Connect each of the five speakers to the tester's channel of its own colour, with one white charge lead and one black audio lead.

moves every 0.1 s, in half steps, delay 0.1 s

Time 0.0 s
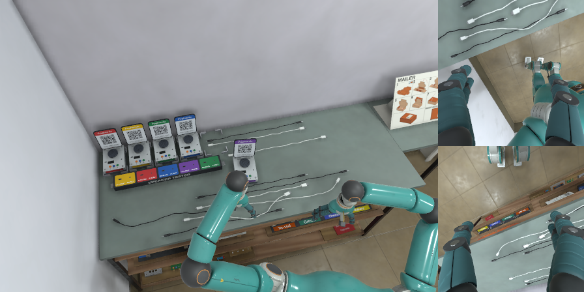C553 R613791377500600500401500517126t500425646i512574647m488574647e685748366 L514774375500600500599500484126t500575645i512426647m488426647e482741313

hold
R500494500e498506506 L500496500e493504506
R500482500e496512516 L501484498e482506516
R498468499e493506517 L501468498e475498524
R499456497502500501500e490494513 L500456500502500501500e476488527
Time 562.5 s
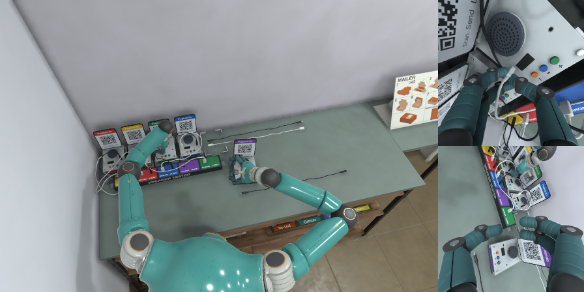C553 R510784433436554555510436576025t500479629i512520631m488520631e612764366 L414829487465593509569532435000t500503644i512489647m488501643e407765413

Lt500476484i500526487m500513493
Lt500474482i500527486m500514491
L500502500
L500508500t500475483m500513492
Lt500484489i500519491m500506496
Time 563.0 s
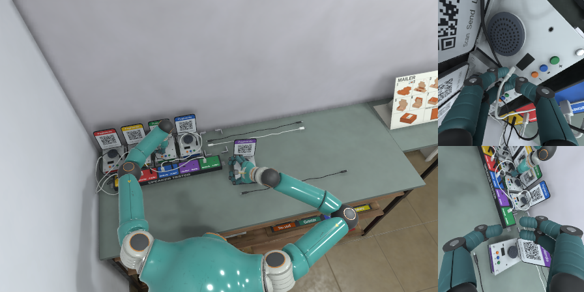C553 R510783433436554555510436576025t500479629i512520631m488520631e612763366 L414829487465593509569532435000t500503644i512489647m488501643e408765413

Lt500503498i500504496m500491501
Lt500516502i500493499m500480504
Lt500519503i500491500m500479504
Lt500519503i500489501
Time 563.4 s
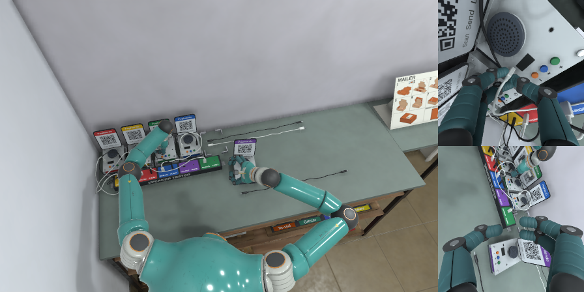C553 R510784433436554555510436576025t500479629i512520631m488520631e612764366 L414829487465593510569532435004t500511644i512487646m488491645e408765413

Lt500508501i500494501m500493501
Lt500501500i500498500
hold
hold
R500498500 L502484499
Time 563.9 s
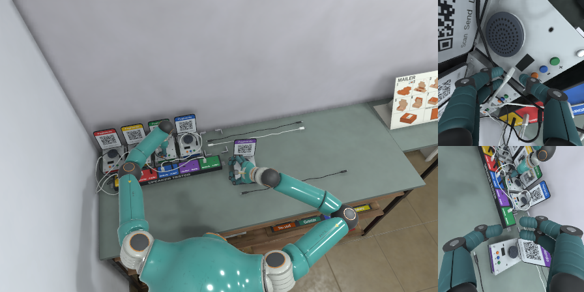C553 R510784433436554555510436576025t500479629i512520631m488520631e612764366 L414829487465593509569532435025t500522646i512479647m488480647e408765413

R500496500 L504468501
R500492500 L510456503
R500492500 L517454505
R500490500 L527452510
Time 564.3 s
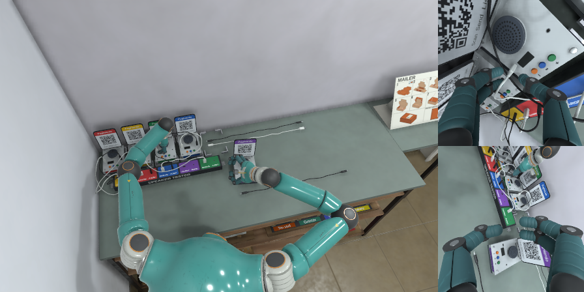C553 R510783433436554554510436576025t500479629i512520631m488520631e612763366 L415824487465593510569532435024t500521646i512479647m488480647e408762413

R500490500 L534454511
R500490500 L536448511
R500492500 L528440507499498498500
R500492500 L520438497502492489500
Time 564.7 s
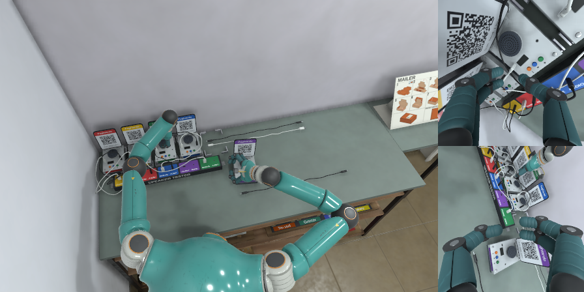C553 R510780433436554555510436576025t500479629i512520631m488520631e612762367 L422811490466593509569532435024t500521646i512479647m488480647e417755415

R500490500 L515442488505486479500
R500490500 L512446485507482472500
R500490500 L514450485506482468500
R500492500 L517452483504482469500
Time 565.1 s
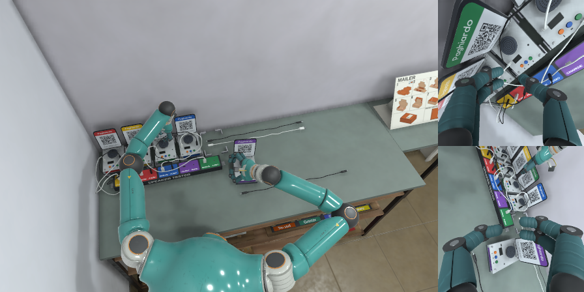C553 R510778433436554555510436576025t500479629i512520631m488520631e612761367 L426799488478597510578524443024t500521646i512479647m488480647e411750413

R500492500 L520454480502480470500
R500490500 L522456479501480468500
R500490500 L522456477499482468500
R500492500 L522458477499482468500
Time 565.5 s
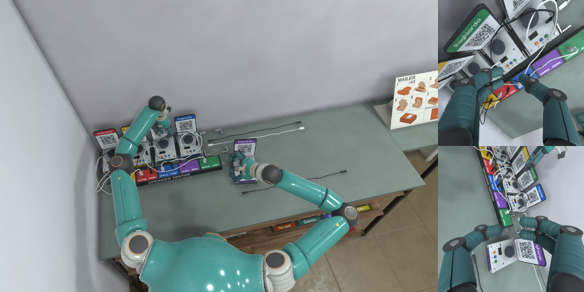C553 R510776433436554554510436576025t500479629i512520631m488520631e612760367 L431789484500599511589505455024t500521646i512479647m488480647e403747410

R500492500 L524460477497480469500
R500490500 L524460477496482470500
R501490502 L525460476495482468500
R501490502 L525460476495482468500
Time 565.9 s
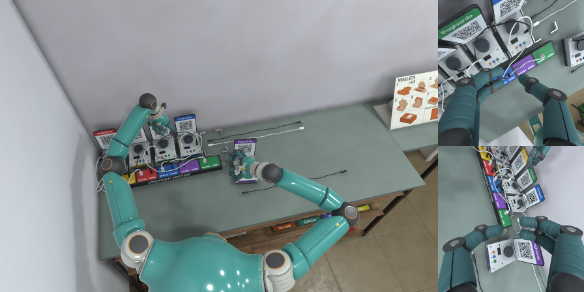C553 R510774433436554554510436576025t500479629i512520631m488520631e612759367 L436779479522597511593483468024t500521646i512479647m488480647e396746407

R500490500 L525462476493482469500
R500490500 L527462475491484469500
R500492500 L529462475491484469500
R500492500 L527464473489484470500
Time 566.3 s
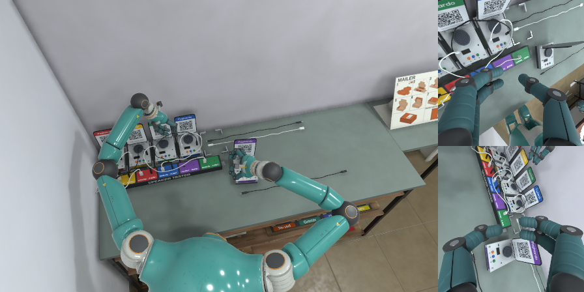C553 R510772433436554554510436576025t500479629i512520631m488520631e612758367 L443770473543590510590459482024t500521646i512479647m488480647e390746404

R500490500 L527466473489484468500
R500490500 L529466473487486469500
R500492500 L529466475487488471500
R500494500 L528468477491490480500
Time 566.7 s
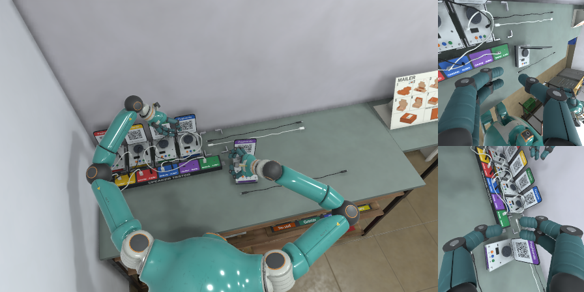C553 R510770433436554554510436576025t500479629i512520631m488520631e612757367 L449762467561578509579439497024t500521646i512479647m488480647e384748401

R500494500 L524474479496494489500
L514486486
L505496496
hold
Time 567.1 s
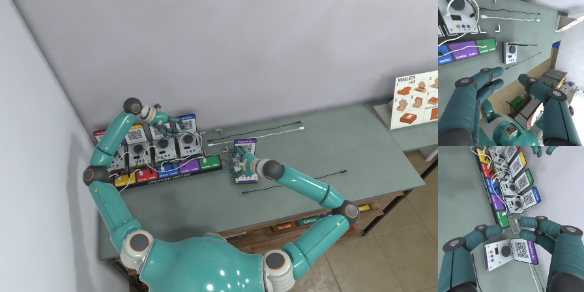C553 R510769433436554555510436576025t500479629i512520631m488520631e611756368 L454756462569572509572431504024t500521646i512479647m488480647e382748399

hold
hold
B500499500
B500497501
B500494503
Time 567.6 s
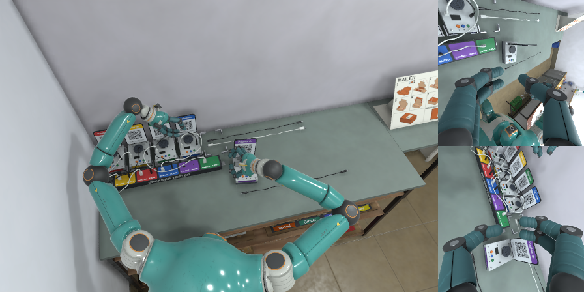C553 R510769433436554554510436576025t500479629i512520631m488520631e612756368 L455756463569572509572431504024t500521646i512479647m488480647e383748399

B500491504
B499489504
B499487505
B499484506
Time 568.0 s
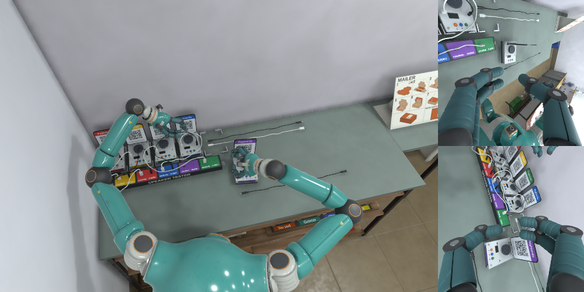C553 R513769433435554554509436576025t500479629i512520631m488520631e614756368 L457756462568572510572431504024t500521646i512479647m488480647e385748398

B500482507
B500480507
B499478508
B499476509
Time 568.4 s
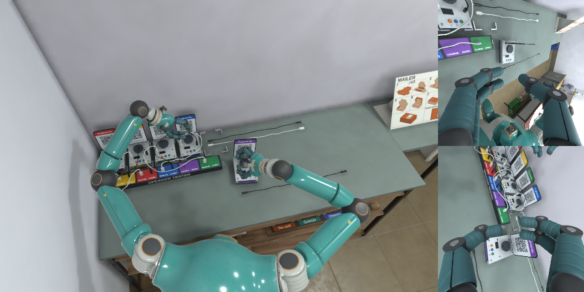C553 R519769432434554552508436576025t500479629i512520631m488520631e621756370 L462757460568572512572431506024t500521646i512479647m488480647e391748394

B499474510
B499472511
B499470512
B499469512
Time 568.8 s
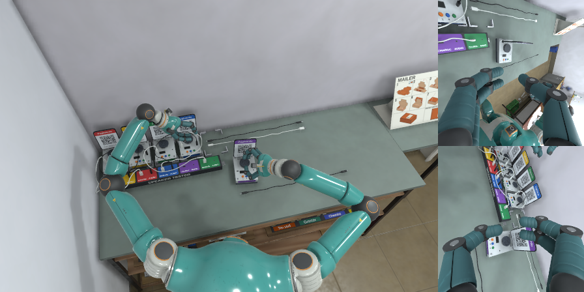C553 R526769431432554550505436576025t500479629i512520631m488520631e630756372 L469756457568572514572431508024t500521646i512479647m488480647e400748390

B499468512
B499466513
B499465514
B499464514
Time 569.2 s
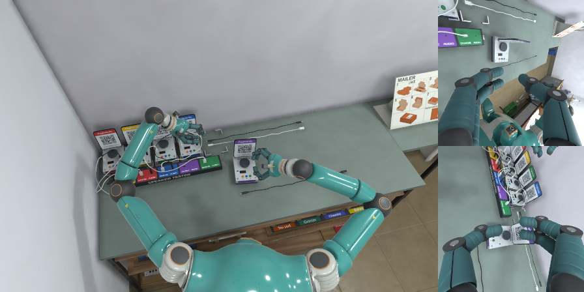C553 R536769430430554547502436576025t500479629i512520631m488520631e642756375 L477756454567572516571431511024t500521646i512479647m488480647e411748384

B499463514
B499462514
B499461515
B499461515
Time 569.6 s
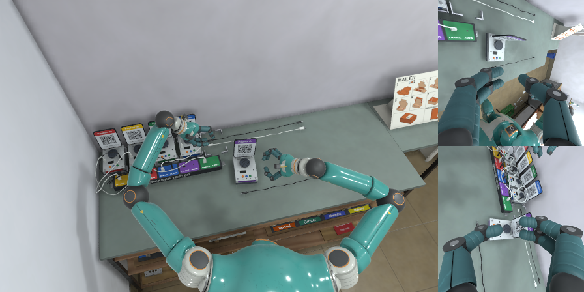C553 R547769430428554544499436576025t500479629i512520631m488520631e655756379 L488756451566572519571431514024t500521646i512479647m488480647e424748378

B499461515
B499460515
B499460515
B499461515
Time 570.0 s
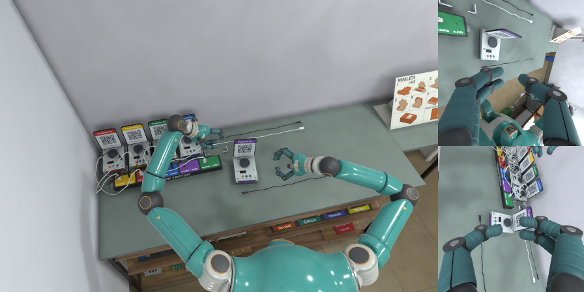C553 R559769430426554541495436576025t500479629i512520631m488520631e669756384 L498756448565572522570431517024t500521646i512479647m488480647e438748372

B499461515
B499461515
B499462515
B499462515
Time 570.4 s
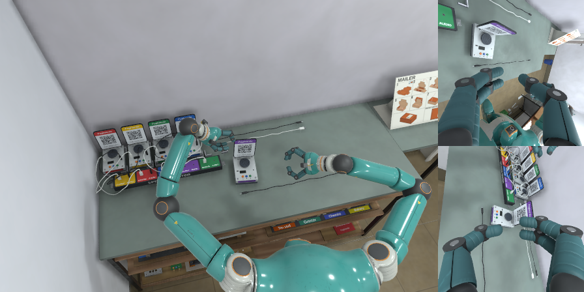C553 R570769430425554538492436576025t500479629i512520631m488520631e683756390 L509756446564572525569431521024t500521646i512479647m488480647e452748368

B499463514
B499465513
B499466513
B499467513
